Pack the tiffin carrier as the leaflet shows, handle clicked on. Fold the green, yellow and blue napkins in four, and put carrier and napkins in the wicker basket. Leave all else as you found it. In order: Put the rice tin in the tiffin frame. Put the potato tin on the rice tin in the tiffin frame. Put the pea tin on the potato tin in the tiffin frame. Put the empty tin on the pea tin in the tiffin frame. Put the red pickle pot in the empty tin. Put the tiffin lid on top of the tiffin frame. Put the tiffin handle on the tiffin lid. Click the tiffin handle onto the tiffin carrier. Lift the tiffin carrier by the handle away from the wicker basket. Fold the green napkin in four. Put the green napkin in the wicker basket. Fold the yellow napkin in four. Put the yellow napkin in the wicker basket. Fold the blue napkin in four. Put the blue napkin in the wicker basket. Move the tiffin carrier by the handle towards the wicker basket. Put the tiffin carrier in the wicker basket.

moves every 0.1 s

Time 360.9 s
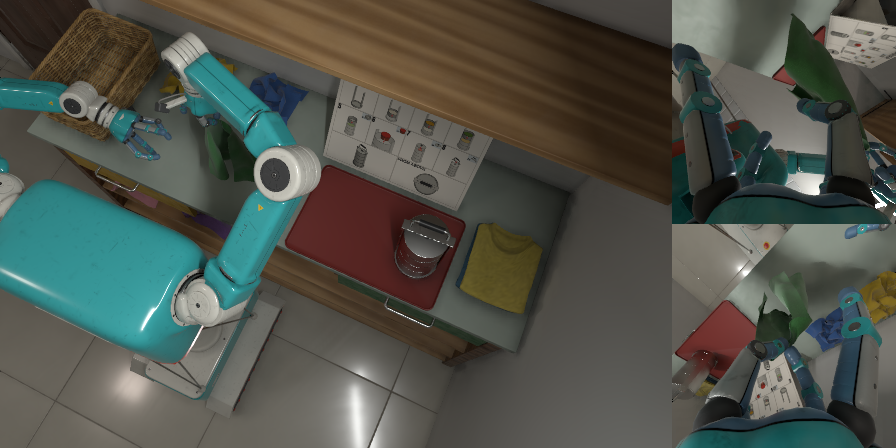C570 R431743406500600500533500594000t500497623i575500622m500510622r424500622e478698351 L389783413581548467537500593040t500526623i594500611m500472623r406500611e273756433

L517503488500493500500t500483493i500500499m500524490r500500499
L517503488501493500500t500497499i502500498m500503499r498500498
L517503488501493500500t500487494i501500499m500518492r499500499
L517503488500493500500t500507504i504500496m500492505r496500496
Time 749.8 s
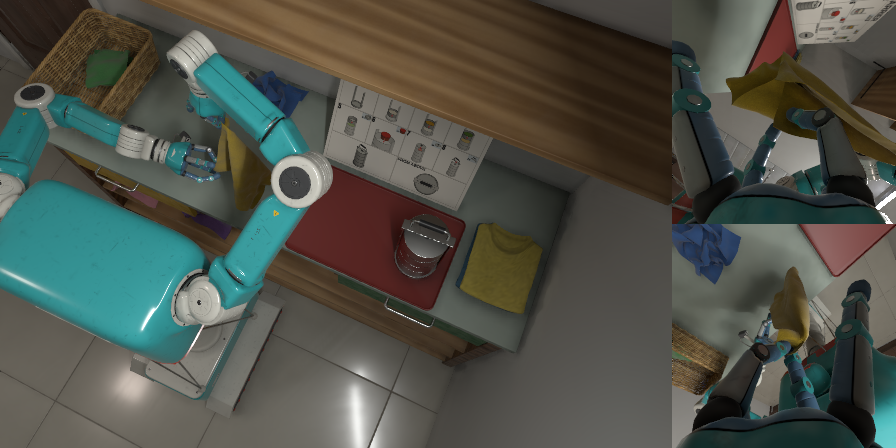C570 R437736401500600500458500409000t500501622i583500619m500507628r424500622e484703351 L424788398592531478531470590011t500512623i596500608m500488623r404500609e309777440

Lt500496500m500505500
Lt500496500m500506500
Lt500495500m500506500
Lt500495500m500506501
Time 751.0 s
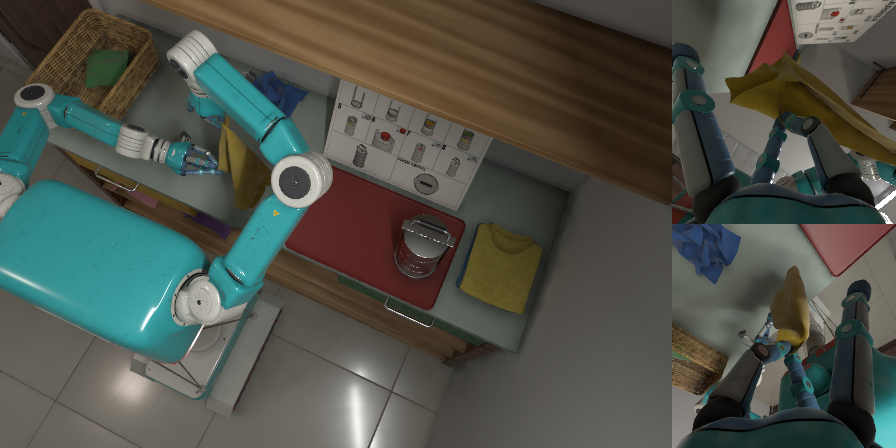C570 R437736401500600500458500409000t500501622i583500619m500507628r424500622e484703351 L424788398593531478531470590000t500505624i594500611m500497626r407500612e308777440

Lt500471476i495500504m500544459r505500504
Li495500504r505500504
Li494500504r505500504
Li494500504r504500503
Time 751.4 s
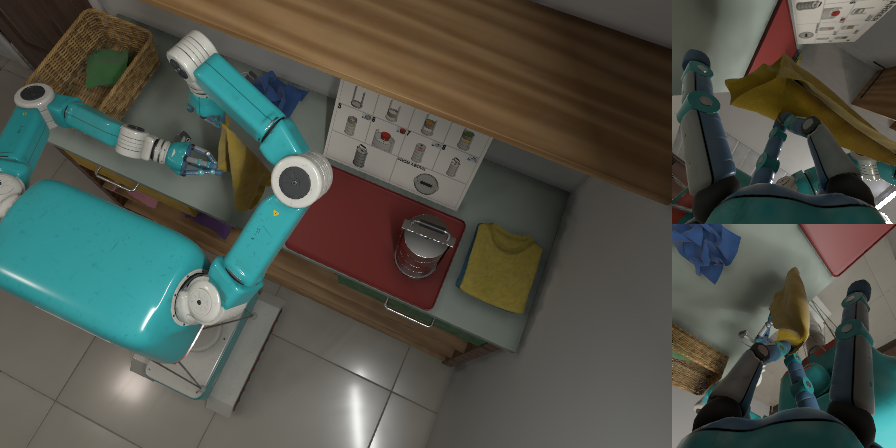C570 R437736401500600500458500409000t500501622i583500619m500507628r424500622e484703351 L424788398592531478531470590000t500504624i588500615m500497627r413500616e309777440

Li494500504m500545459
Li494500503
Li494500503
Li495500503
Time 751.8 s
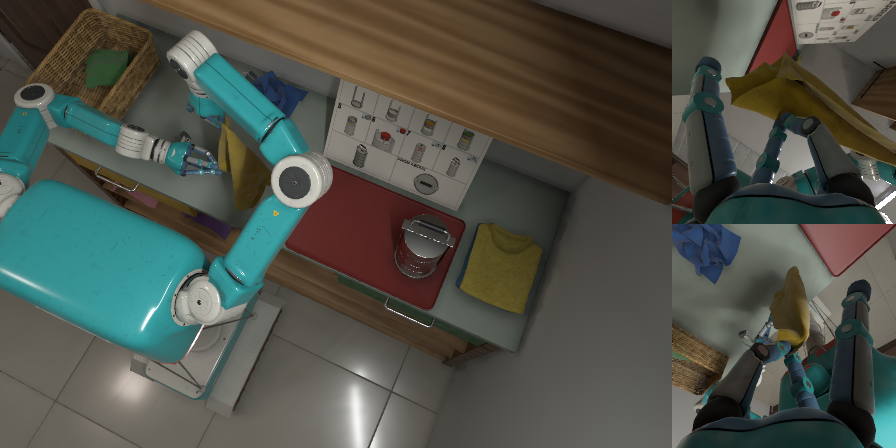C570 R437736401500600500458500409000t500501622i583500619m500507628r424500622e484703351 L424788398592531478531470590000t500504624i580500619m500497627r415500618e309777440

L498498500500500501500i495500503
R499499498 L497497500500500502500i496500502
R499500497 L496496501499500503500i498500501
R500501497 L494496501498499505500i499500500
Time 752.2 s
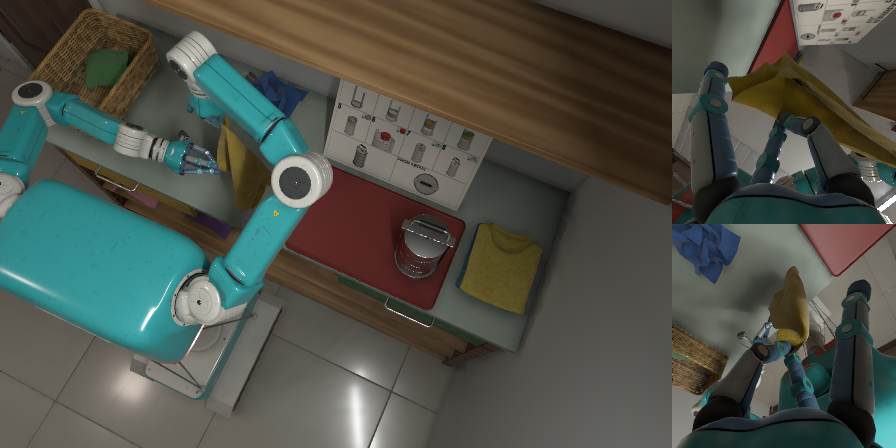C570 R437736401500600500458500409000t500501622i583500619m500507628r424500622e484703351 L423787399592533478532472590000t500504624i576500622m500497627r415500618e308775440

R500502497 L493495502498499506500i499500500
R499502496 L492494503498499507500
R499502496 L491493503498499508500
R499502496 L490493503498499508500
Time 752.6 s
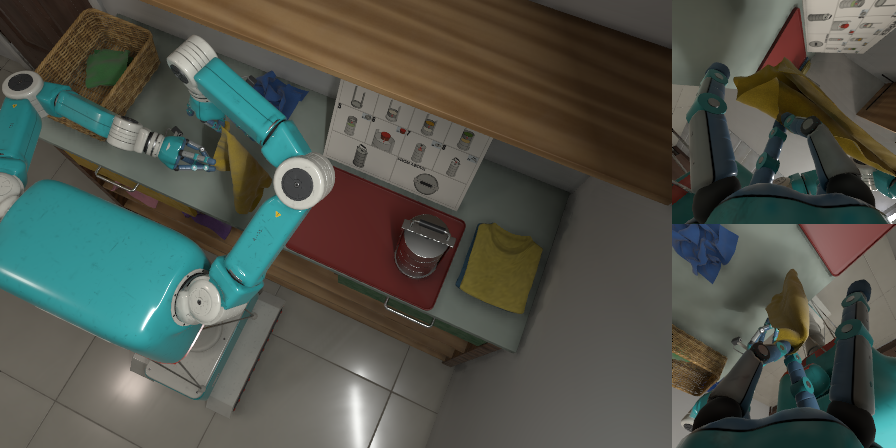C570 R437738399500600500458500409000t500501622i583500619m500507628r424500622e485704350 L419786400588542478533478592000t500504624i575500622m500497627r415500618e307766442

R499503496 L490493503498498508500
R499503496 L491493503498498508500e497477502
R499502496 L491493503498499508500e498474501
R499502496 L491493503498499508500
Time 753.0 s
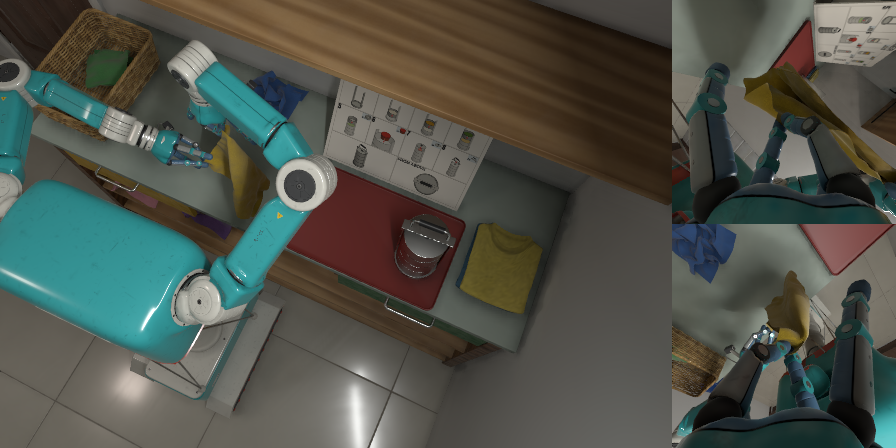C570 R436739398500600500458500409000t500501622i583500619m500507628r424500622e486704349 L415783402583552479533485593000t500504624i575500622m500497627r415500618e305756443

R499502496 L490494503498499508500
R499502496 L490494503498499508500
R499503496 L491493503498498508500
R499503497 L491493503497498508500
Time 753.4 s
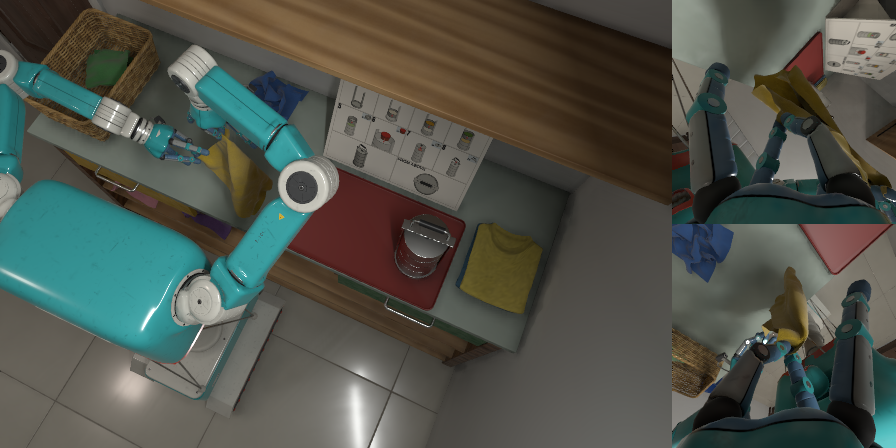C570 R436741397500600500458500409000t500501622i583500619m500507628r424500622e487705349 L411781404577560479532492594000t500504624i575500622m500497627r415500618e303748443

R499502497 L491493503497499508500
R499502497 L491492503498499507500
R499503497 L491492503499499507500e496485498
R499503497 L490492503500500508500e497485498
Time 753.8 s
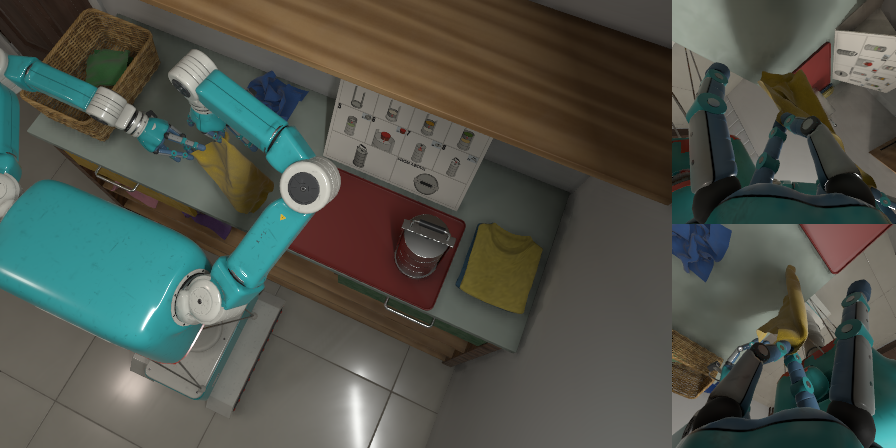C570 R436743396500600500458500409000t500501622i583500619m500507628r424500622e488706349 L407779405570568478531498595000t500504624i575500622m500497627r415500618e302742442

R499503497 L490491503501500508500e500485497
R499503496 L491491503502501508500
R500503496 L490491503502501508500
R499502497 L490490503503501508500
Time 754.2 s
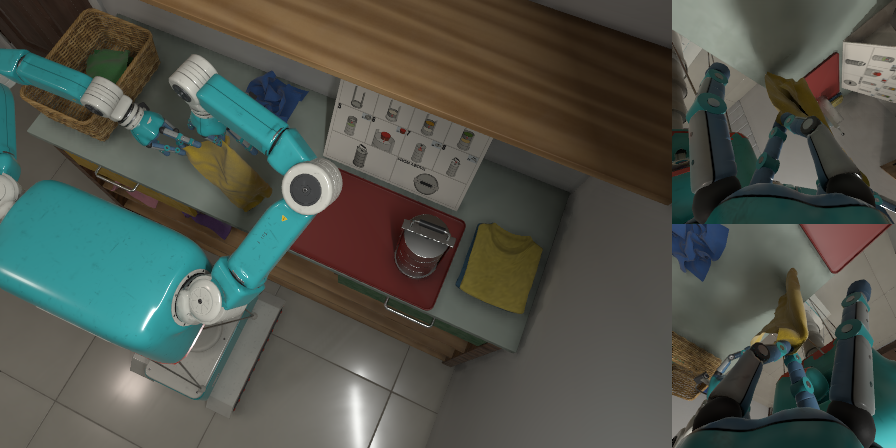C570 R436745395500600500458500409000t500501622i583500619m500507628r424500622e489706348 L403776407561576479532500595000t500504624i575500622m500497627r415500618e301736441

R499503497 L490490502503502508500
R499503497 L490490503503502508500
R499503497 L490490503503501508500
R499503497 L490490503503501507500
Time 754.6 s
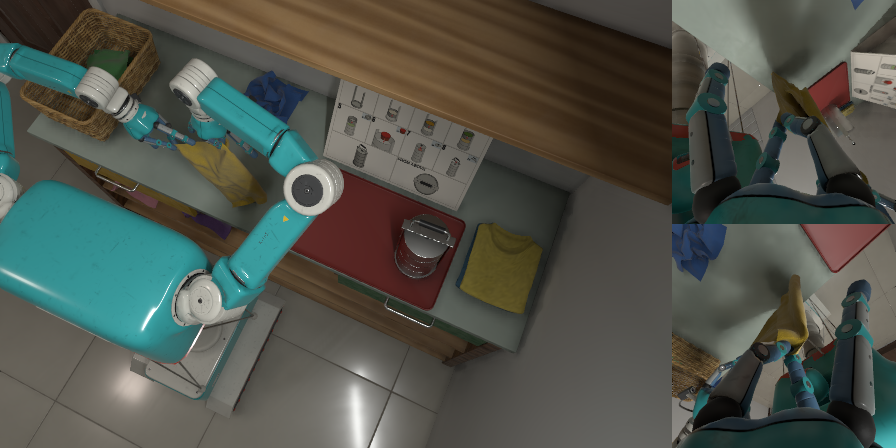C570 R435746394500600500458500409000t500501622i583500619m500507628r424500622e489707348 L398772409551584482534500594000t500504624i575500622m500497627r415500618e302731440

R499503497 L490489503502501507500
R499503497 L490490502502502508500
R499503497 L491490502503502508500
R499502497 L491490502503501508500
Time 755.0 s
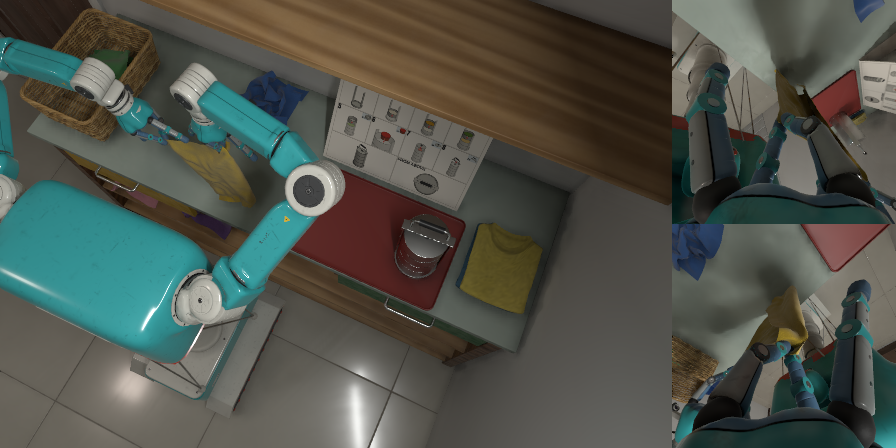C570 R435748393500600500458500409000t500501622i583500619m500507628r424500622e490708348 L394768410541590484536500593000t500504624i575500622m500497627r415500618e302727439

R499502497 L491490502503501508500
R499503497 L491491502503501508500
R499503497 L491491502503502508500
R499503497 L492490502503502508500
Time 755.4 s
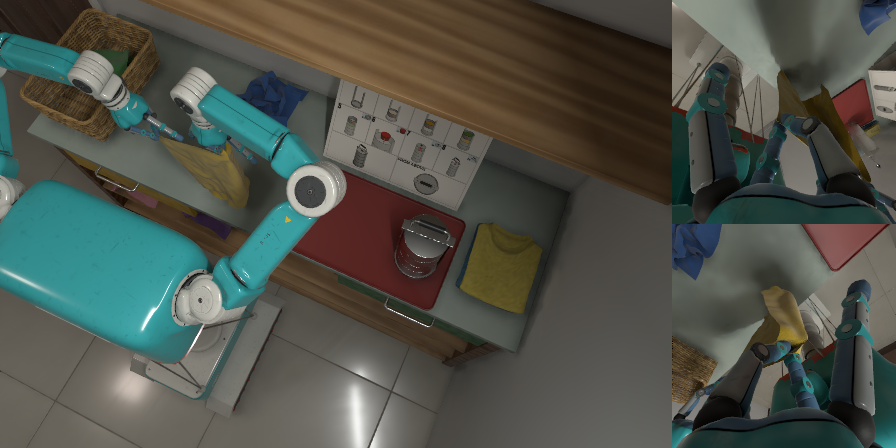C570 R435750392500600500458500409000t500501622i583500619m500507628r424500622e491708348 L389765412530595487538500592000t500504624i575500622m500497627r415500618e304723437

R499503497 L492490502503501508500
R500503497 L492490501504501508500
R500503497 L492490501504501507500
R499503496 L492490501503501507500
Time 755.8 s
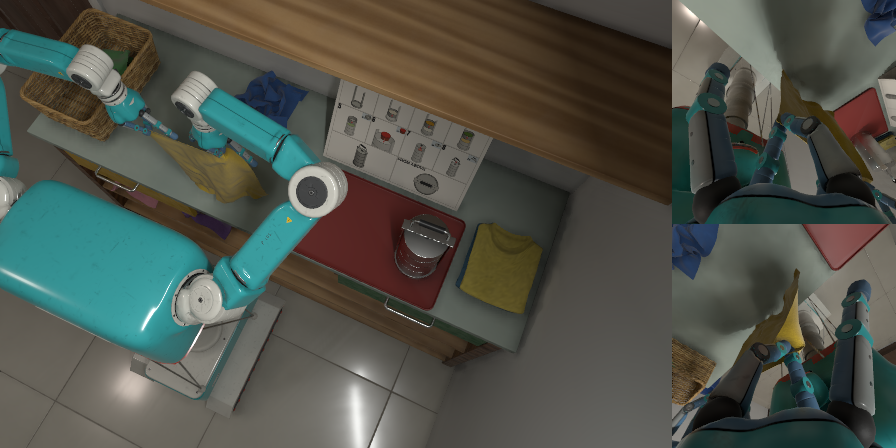C570 R435752391500600500458500409000t500501622i583500619m500507628r424500622e491709348 L386761413519598492540500592000t500504624i575500622m500497627r415500618e307719436

R499503496 L491491502503501508500
R500503497 L491491502503501508500
R500502497 L492491502503501508500
R500502497e502498497 L493492502503501507500
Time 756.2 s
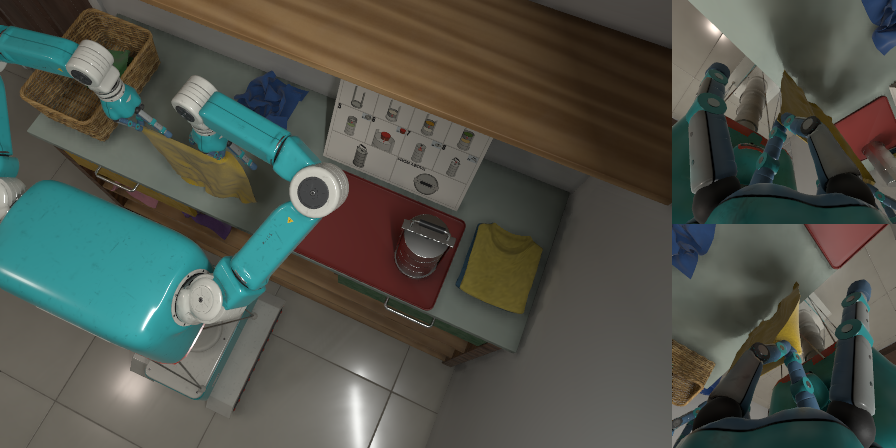C570 R434754391500600500458500409000t500501622i583500619m500507628r424500622e492710348 L383757414508600496541500591000t500504624i575500622m500497627r415500618e309715434

R501502497 L493494502503501506500
R501501497 L493495502502500505500
L495496501502500504500
R502500497 L495497501
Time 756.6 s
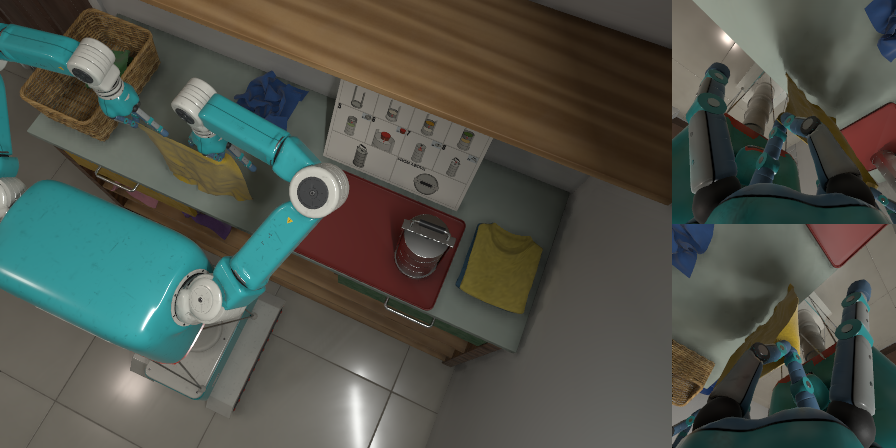C570 R433755390500600500458500409000t500501622i583500619m500507628r424500622e492709348 L381755414501600499542500591000t500504624i575500622m500497627r415500618e311713433

L496498501501500502500
hold
hold
hold
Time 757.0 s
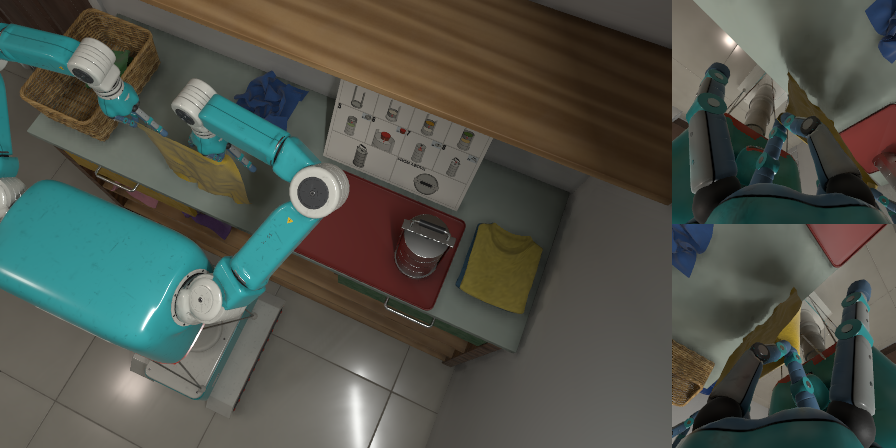C570 R433755390500600500458500409000t500501622i583500619m500507628r424500622e492709347 L381755414500600500542500591000t500504624i575500622m500497627r415500618e312713433

hold
R502499498 L497500501
R502502499 L496503501
R501505499 L496506502
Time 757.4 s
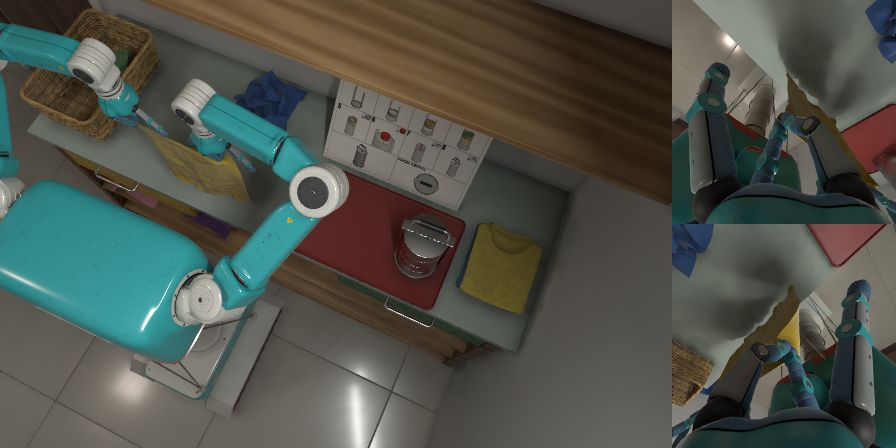C570 R433755390500600500458500409000t500501622i583500619m500507628r424500622e492709348 L381755414500600500542500591000t500504624i575500622m500497627r415500618e311713433

R500509500 L496510503
R499512502500499500500 L496513504
R500515504 L496516506
R501516507 L498518509
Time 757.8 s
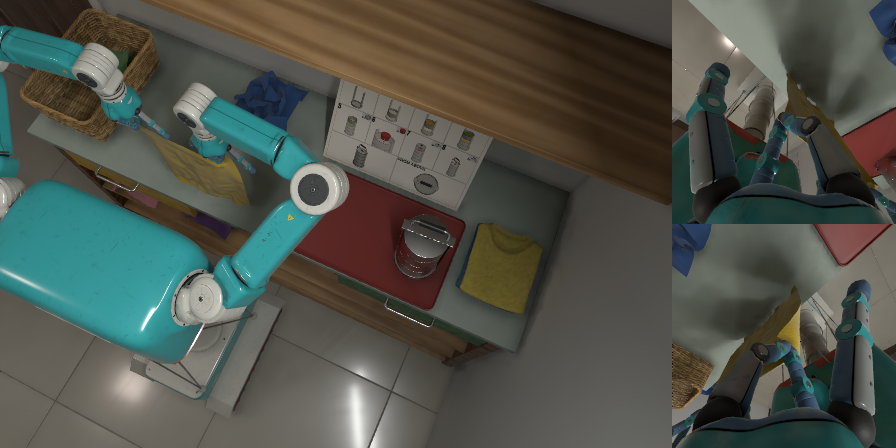C570 R432761392499600500458500409000t500501622i583500619m500507628r424500622e492712350 L380761416500600500542500591000t500504624i575500622m500497627r415500618e311715435

R503516510 L500517513
R505515513 L501516515
R506514514 L502515516
R506514514e498506507 L502515516
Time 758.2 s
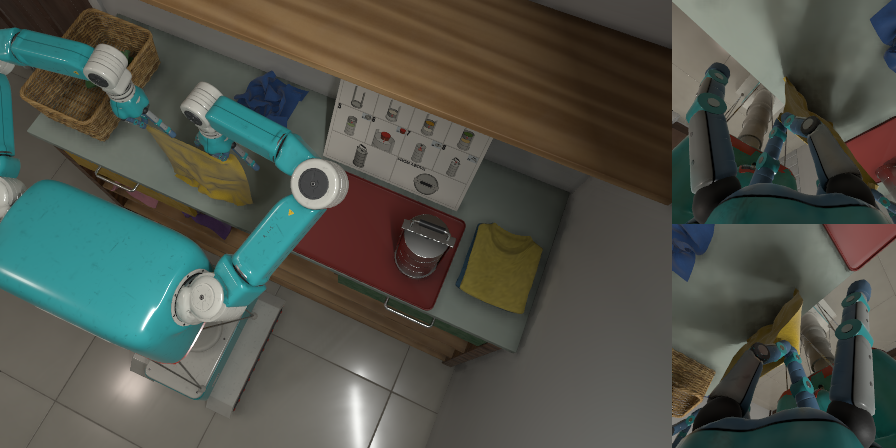C570 R433768398499600500458500409000t500501622i583500619m500507628r424500622e492716354 L382768422500600500542500591000t500504624i575500622m500497627r415500618e311720437

R506514514 L502515516
R507514514 L502515516
R507514514 L502515517
R507514515 L503515517
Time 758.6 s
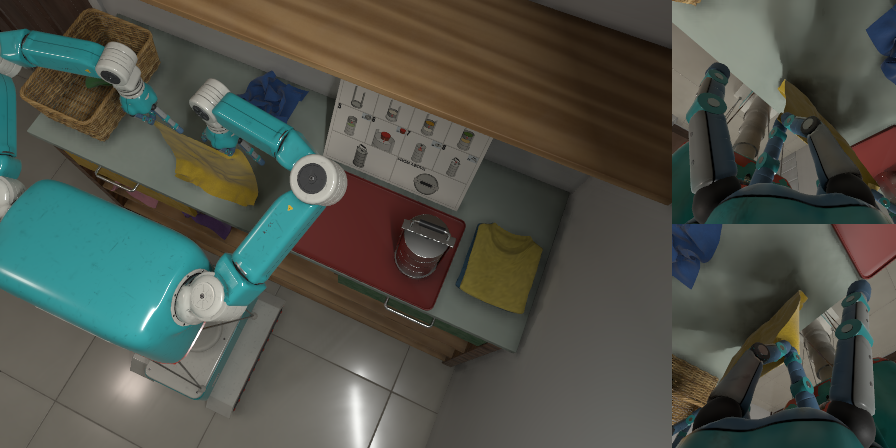C570 R435774404499600500458500409000t500501622i583500619m500507628r424500622e491719357 L384774428500600499542501591000t500504624i575500622m500497627r415500618e312724438

R507514515 L502515517
R507514514 L502515517
R507514514 L503515517
R507513514 L503515517e503507502
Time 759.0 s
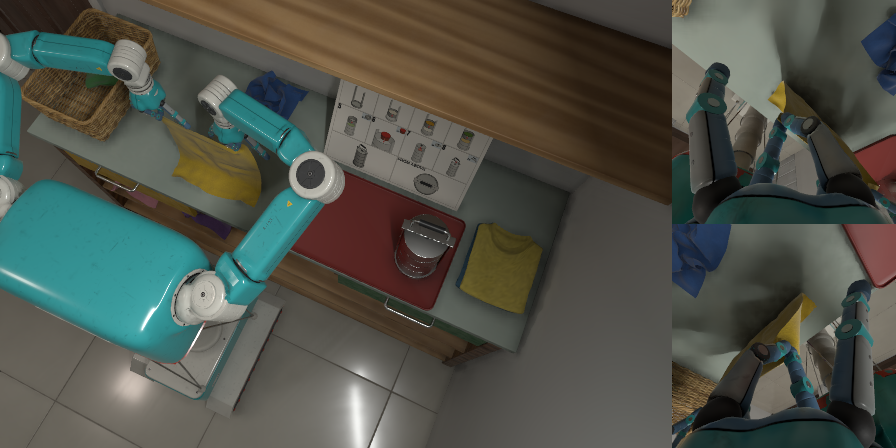C570 R437780411499600500458500409000t500501622i583500619m500507628r424500622e490724360 L386781435500600499542501591000t500504624i575500622m500497627r415500618e314728440

R507513514 L503514517
R508514514 L503514517
R508513515 L503514517
R508513515e495506507 L503514517
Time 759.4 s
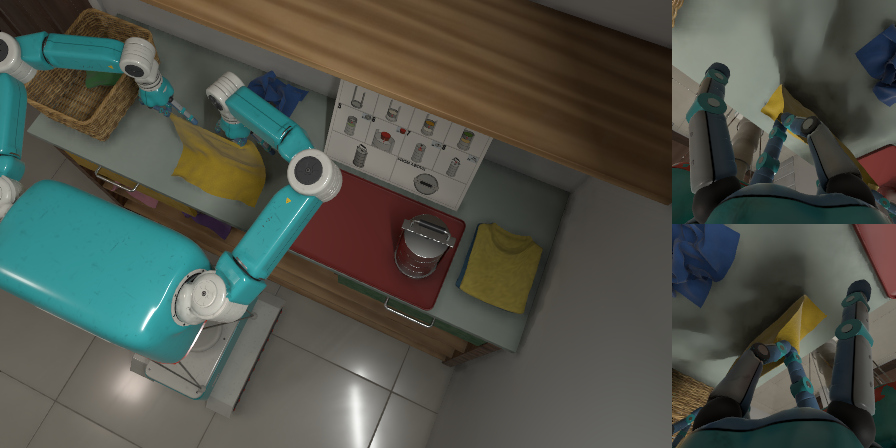C570 R440786418499600500458500409000t500501622i583500619m500507628r424500622e489728364 L388787442500600499542501591000t500504624i575500622m500497627r415500618e316732441

R508513514500499498500 L503514517
R508513514 L503515517
R508514515 L503515518
R508514515 L503514518
